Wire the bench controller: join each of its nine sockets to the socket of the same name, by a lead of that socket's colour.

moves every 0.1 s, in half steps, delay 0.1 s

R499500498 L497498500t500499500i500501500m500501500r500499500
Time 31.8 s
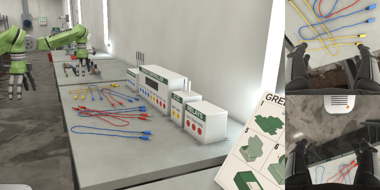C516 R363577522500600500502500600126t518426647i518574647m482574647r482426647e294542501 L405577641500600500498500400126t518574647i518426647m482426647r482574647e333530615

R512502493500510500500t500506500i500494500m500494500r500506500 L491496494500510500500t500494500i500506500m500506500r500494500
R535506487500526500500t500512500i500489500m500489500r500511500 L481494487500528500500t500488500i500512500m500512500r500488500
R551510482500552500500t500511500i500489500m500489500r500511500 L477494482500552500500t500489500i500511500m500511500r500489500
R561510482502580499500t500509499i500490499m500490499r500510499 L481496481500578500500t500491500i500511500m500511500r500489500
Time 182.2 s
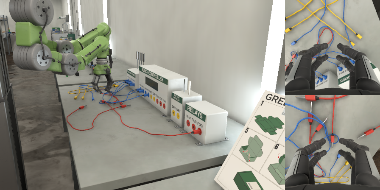C516 R444593586500600500416500445031t518477647i518524646m482523647r482476646e414543517 L439575652500600500536500593023t518519647i518481647m482481647r482519646e387536600

R516546471502502499500t500505500i500495500m500495500r500505500
R511542477502502499500t500503500i500495500r500505500
R503538488t500509497i500488496m500487495r500512496
R499532496t500501500i500498500m500499500r500502500
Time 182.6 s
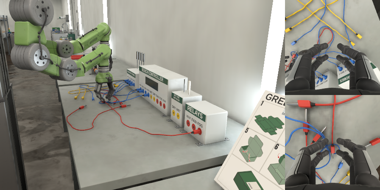C516 R447603581500600500415500447018t518483647i518518646m482517647r482482646e413549512 L439575652500600500536500593023t518519647i518481647m482481647r482519646e387536600

R499524498
R499514498t500496501i500504502
R499506498m500503501
Rr500498501
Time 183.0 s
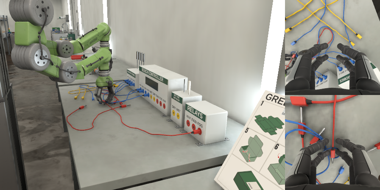C516 R447608581500600500415500447017t518484646i518516646m482516647r482485646e413551512 L439575652500600500536500593023t518519647i518481647m482481647r482519646e387536600

Rr500497501
Rm500502500
hold
Rr500496501
R498504497t500504500i500495500m500496500r500502501
Rr500503501
Rt500504500i500495500
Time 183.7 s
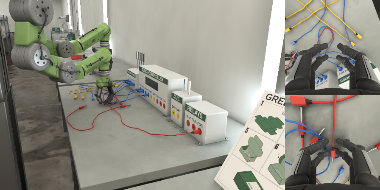C516 R447608581500600501415501447016t518484646i518516647m482516646r482485646e413551511 L439575652500600500536500593023t518519647i518481647m482481647r482519646e387536600

Rt500504500i500495500m500495500r500505500
Rt500504500i500495500m500495500r500505500
R499506496t500504501i500495500m500494500r500506500 L499498498
Rt500504501i500495500m500499500r500501500
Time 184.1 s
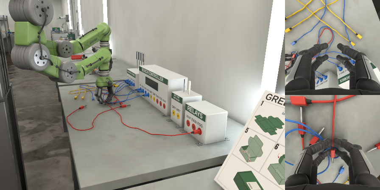C516 R447608581500600501416500446004t518490646i518510647m482514647r482487647e413551511 L439575652500600500536500593023t518519647i518481647m482481647r482519646e387536600

R500506497t500505500i500494500
Rt500507499i500493499
Rt500508499i500492499r500501499
R500504497t500507496i500489495m500492497r500509496
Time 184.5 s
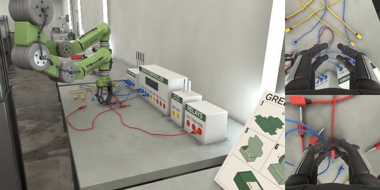C516 R447608581500600501416500446000t518492648i518508649m482514647r482487648e413551512 L439575652500600500536500593023t518519647i518481647m482481647r482519646e387536600

R499502496t500515492i500477488m500480492r500521491
R499494496t500523487i500467480m500470485r500530484
R498480497t500525486i500465478m500469483r500531482
R499468498r500531483
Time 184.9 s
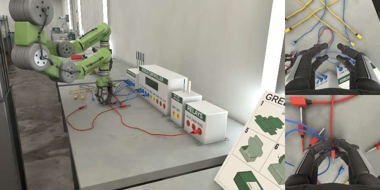C516 R447607581500600500415500447000t519493648i518508648m482513647r482490646e413551512 L439575652500600500536500593023t518519647i518481647m482481647r482519646e387536600

R498460497
R498466497
R499482498
hold
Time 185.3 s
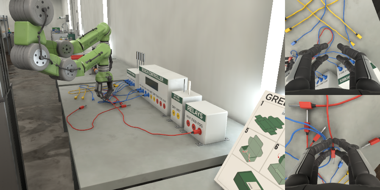C516 R447600581500600500415500447000t519494648i518508648m482513646r482490647e413548512 L439575652500600500536500593023t518519647i518481647m482481647r482519646e387536600

hold
hold
hold
hold
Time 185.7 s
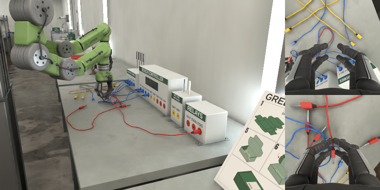C516 R447600581500600500415500447000t519494648i518508648m482513646r482490647e413548512 L439575652500600500536500593023t518519647i518481647m482481647r482519646e387536600

hold
hold
R499500496
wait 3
R506476481
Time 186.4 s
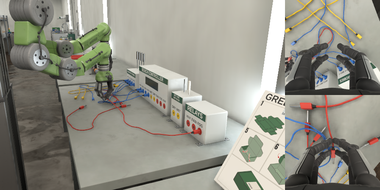C516 R447600581500600500415500447000t519494648i518508648m482513646r482490647e413548512 L439575652500600500536500593023t518519647i518481647m482481647r482519646e387536600

R511456460500506500500t500523487
R516458434500522500500
R519472414500538500500
R522482405500550500500
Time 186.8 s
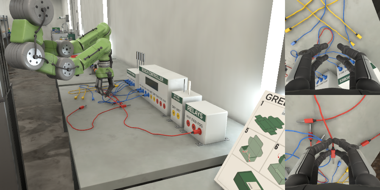C516 R450593571500600501410500455000t519494648i518507648m482513646r482490647e412547507 L439575652500600500536500593023t518519647i518481647m482481647r482519646e387536600

R523490402498554501500
R521496403498556501500
R522496405498558501500
R523496406497558500500
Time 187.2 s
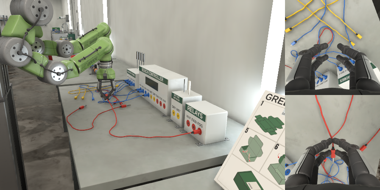C516 R455591551500600501400500493000t519494648i518507648m482513646r482490647e408548494 L439575652500600500536500593023t518519647i518481647m482481647r482519646e387536600

R526498410497556500500
R540500419497556500500
R556502434498558501500
R574502466498558501500
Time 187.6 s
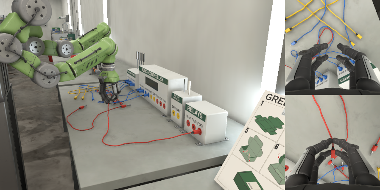C516 R462591533500600501406500534000t519494648i518507648m482513646r482490647e403549487 L439575652500600500536500593023t518519647i518481647m482481647r482519646e387536600

R582504494497556500500
R588506515499556498500
R586508526499556498500
R584508530499556498500
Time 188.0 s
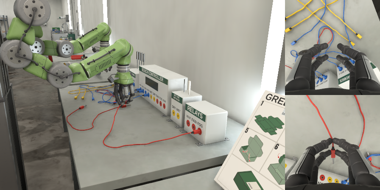C516 R480592533499600500428499569000t519494648i518507648m482513646r482490647e415551493 L439575652500600500536500593023t518519647i518481647m482481647r482519646e387536600

R582510532500554497500
R582514532502548499500e570492535
R580518531502540499500
R560520525500524497500
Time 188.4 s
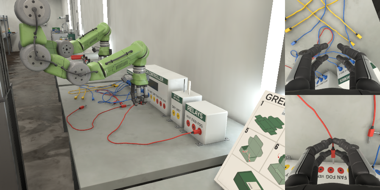C516 R498595540498600500458500591000t518494648i518507648m482513646r482490647e431550502 L439575652500600500536500593023t518519647i518481647m482481647r482519646e387536600

R543516518
R521510509
hold
hold
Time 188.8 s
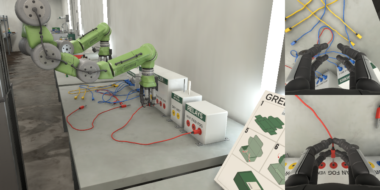C516 R506598543499600499464500593000t518494648i518507648m482513646r482490647e440548506 L439575652500600500536500593023t518519647i518481647m482481647r482519646e387536599

R497498500502500499500
hold
hold
hold
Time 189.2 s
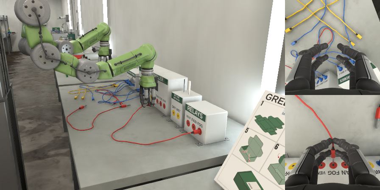C516 R506598543500600500465500593000t518494648i518507648m482513646r482490647e439549506 L439575652500600500536500593023t518519647i518481647m482481647r482519646e387536600

hold
R500500497502500499500
R504502499502500496500
R507502500
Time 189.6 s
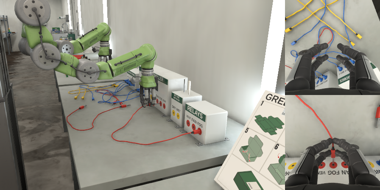C516 R506599543500600501465500593000t518494648i518507648m482513646r482490647e439549506 L439575652500600500536500593023t518519647i518481647m482481647r482519646e387536600

R507500502
R508498501
R508496501
R506496501
